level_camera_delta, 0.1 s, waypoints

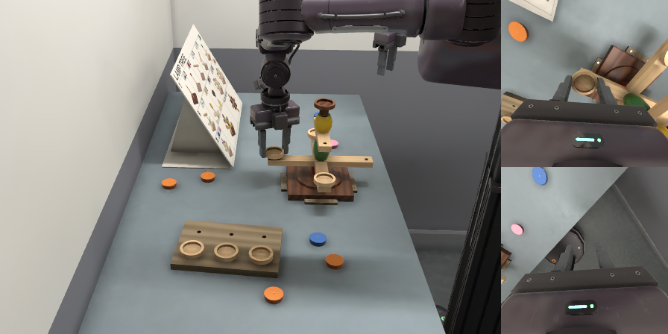R 407 592 1570, 0 100 0, 66 0 75, 43. L 62 668 1201, 1 100 -2, 95 0 32, 48. Base. Camera 764, 0 51 86, 100 -1 0

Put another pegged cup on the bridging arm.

R499500500500499500500 L500504501500500500490 B500500500
